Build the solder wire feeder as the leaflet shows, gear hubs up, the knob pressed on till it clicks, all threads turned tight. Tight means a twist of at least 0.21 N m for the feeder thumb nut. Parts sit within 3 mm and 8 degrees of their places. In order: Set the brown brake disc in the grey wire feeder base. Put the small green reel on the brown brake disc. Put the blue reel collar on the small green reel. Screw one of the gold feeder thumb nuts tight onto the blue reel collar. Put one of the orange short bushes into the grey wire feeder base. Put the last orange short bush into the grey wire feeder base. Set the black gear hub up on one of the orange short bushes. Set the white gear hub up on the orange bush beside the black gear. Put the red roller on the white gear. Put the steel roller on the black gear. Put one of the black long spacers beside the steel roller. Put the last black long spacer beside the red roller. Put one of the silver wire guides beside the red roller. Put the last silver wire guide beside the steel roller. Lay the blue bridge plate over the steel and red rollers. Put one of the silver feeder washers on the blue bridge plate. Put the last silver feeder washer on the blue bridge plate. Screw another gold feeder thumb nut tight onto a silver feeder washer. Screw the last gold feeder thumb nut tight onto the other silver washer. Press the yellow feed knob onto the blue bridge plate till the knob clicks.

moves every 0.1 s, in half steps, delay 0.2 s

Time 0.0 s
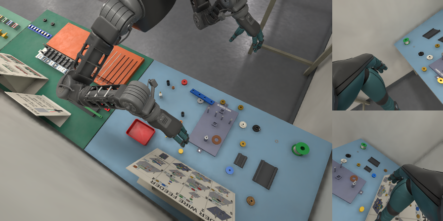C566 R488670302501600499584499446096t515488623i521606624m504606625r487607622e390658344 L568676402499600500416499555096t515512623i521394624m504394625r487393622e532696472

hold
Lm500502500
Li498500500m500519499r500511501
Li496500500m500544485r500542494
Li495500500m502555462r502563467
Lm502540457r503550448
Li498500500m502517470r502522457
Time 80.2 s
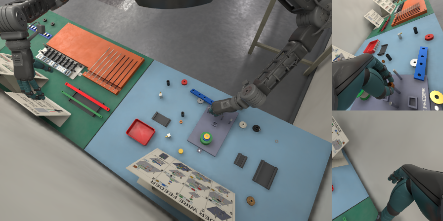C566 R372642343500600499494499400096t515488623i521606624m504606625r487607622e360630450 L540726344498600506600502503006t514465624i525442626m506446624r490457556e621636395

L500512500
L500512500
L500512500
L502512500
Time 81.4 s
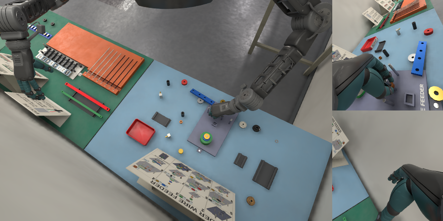C566 R372642343500600499494499400096t515488623i521606624m504606625r487607622e360630450 L540734344498600506600502503006t514465624i525442626m506446625r490457556e618640395

L500512500
L500512500
L500512500
L502512500
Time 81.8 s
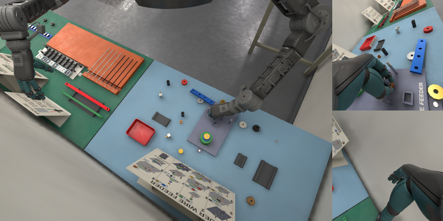C566 R372642343500600499494499400096t515488623i521606624m504606625r487607622e360630450 L540736344498600506600502503006t514465624i525442626m506446625r490457556e617642394

L502512500
L500512500
L500512500t504492498m500501499
L500510500
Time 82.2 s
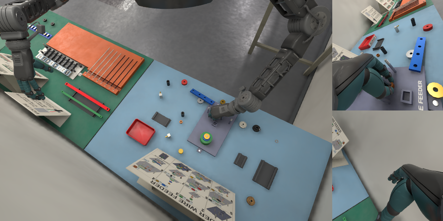C566 R372642343500600499494499400096t515488623i521606624m504606625r487607622e360630450 L540739344498600506600502503006t514465624i525442626m506446625r490457556e616643394

hold
L500500502t503490497
Li497510496
hold
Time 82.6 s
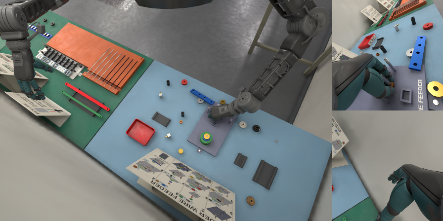C566 R372642343500600499494499400096t515488623i521606624m504606625r487607622e360630450 L540739344498600506600502503006t515465624i525442626m506446624r490457556e615643394

Lr500500499
hold
hold
Lt502495499i499505499
L500498500t500499500i500501500r500500501
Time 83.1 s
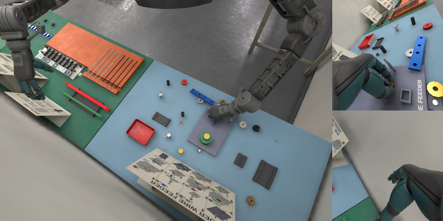C566 R372642343500600499494499400096t515488623i521606624m504606625r487607622e360630450 L540739344498600506600502503006t515465624i524442626m506446624r490457556e616643394

Lt500502500i500498500m500498500
Lt500504500i500496499m500496500
Lt500508499i500491499m500489500r500501502
L500496500i499493500m500488501r500501505
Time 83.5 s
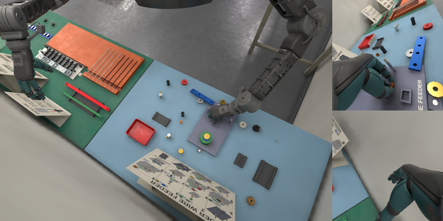C566 R372642343500600499494499400096t515488623i521606624m504606625r487607622e360630450 L540739344498600506600502503009t515467625i525440626m506445624r490457556e616643394

L500476500t500504500i499496500m500492501r500502506
L500450500500498500500i499500500r500502506
L500422500500496500500t500499500r500501504
L492410500500494500500r500500503
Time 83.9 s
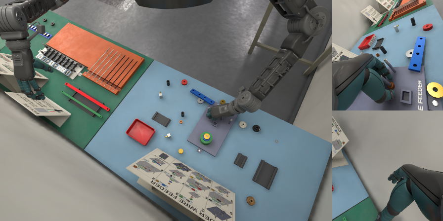C566 R372642343500600499494499400096t515488623i521606624m504606625r487607622e360630450 L540734344498600506600502504025t515474624i524433626m506433625r490459563e618641395

L458426496498482500500r500500502
L422458490498472500500
L396490489498464500500
L391512487498464498500
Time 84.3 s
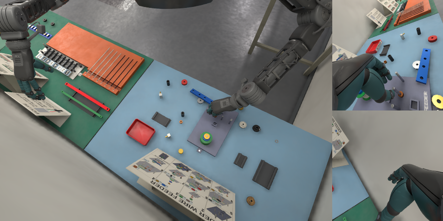C566 R372642343500600499494499400096t515488623i521606624m504606625r487607622e360630450 L535721343498600505599502512024t515473624i523433626m506433625r490460566e620636395

L392524489496464498500
L394530489496464498500
L396536489496462498500
L402542489498464498500
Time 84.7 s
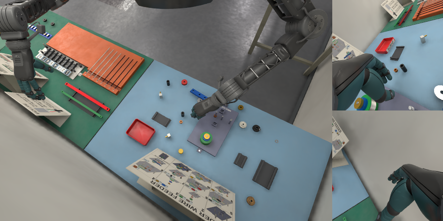C566 R372642343500600499494499400096t515488623i521606624m504606625r487607622e360630449 L511724341499600502592500539024t515473624i523433626m506433625r490460566e608650392

L422548492498468498500
L446550493496474498500
L474550497498484498500
L492542500
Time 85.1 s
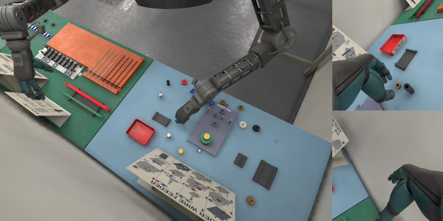C566 R372642343500600499494499400096t515488623i521606624m504606625r487607622e360630450 L495731339499600501582500557024t515473624i523433626m506433625r490460566e592663395

L502524498
hold
hold
hold
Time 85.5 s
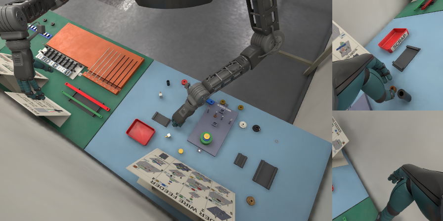C566 R372642343500600499494499400096t515488623i521606624m504606625r487607622e360630450 L493738339500600501580500560024t515473624i523433626m506433625r490460566e589665396

L502504500
L502506500
L502510500
L500510500
L500512500
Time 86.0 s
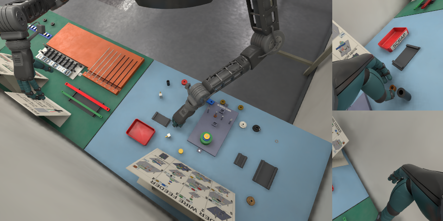C566 R372642343500600499494499400096t515488623i521606624m504606625r487607622e360630450 L494739339500600501580500560024t515473624i523433626m506433625r490460566e589665396

L500512500
L500514500
L500512500
L500512500
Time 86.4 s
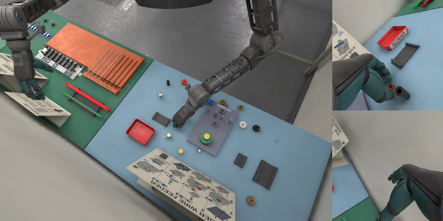C566 R372642343500600499494499400096t515488623i521606624m504606625r487607622e360630450 L494742338500600501580500560024t515473624i523433626m506433625r490460566e588666396

L500512500
L502500502
L502500502
hold
